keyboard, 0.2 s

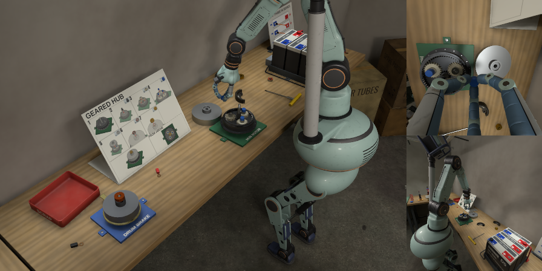R 77 983 1464, -19 98 0, -36 -7 93, 13, tips 0 -15 146, 13 7 146, -12 6 145. Base. Camera 1133, -1 63 77, 100 1 0

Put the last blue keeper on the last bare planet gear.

> d19 f1 s15 q1 l5 x13
